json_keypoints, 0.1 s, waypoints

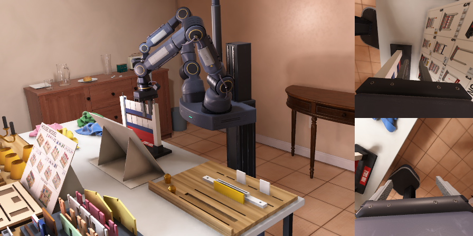R 269 -412 297, 0 0 -100, -52 -85 0, 110. L 438 143 256, 0 1 -100, 94 35 0, 26. Base. Camera 865 1778 737, -32 -90 -29, -93 35 -7
{"right": {"points": [269.2, -411.7, 417.2, 303.3, -356.3, 297.2, 235.1, -467.0, 297.2]}, "left": {"points": [437.9, 142.8, 375.8, 459.5, 151.5, 255.8, 416.3, 135.4, 255.7]}, "base": [0.0, 0.0, 0.000]}

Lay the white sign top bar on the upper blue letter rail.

{"right": {"points": [269.1, -411.8, 417.1, 303.5, -356.5, 297.1, 235.2, -467.1, 297.1]}, "left": {"points": [406.9, 237.7, 349.9, 428.3, 245.5, 229.8, 385.3, 229.0, 229.9]}, "base": [-0.2, 0.0, 0.001]}
